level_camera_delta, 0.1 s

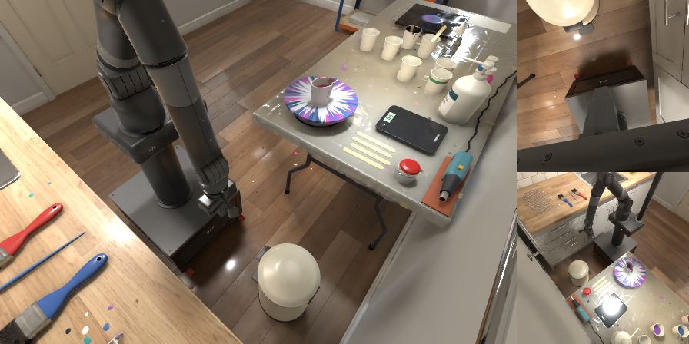R -124 745 411, -1 100 1, -64 0 -77, 0. Camera 1457, -1 80 61, 100 1 0

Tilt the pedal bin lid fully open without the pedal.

R506555514499500499501
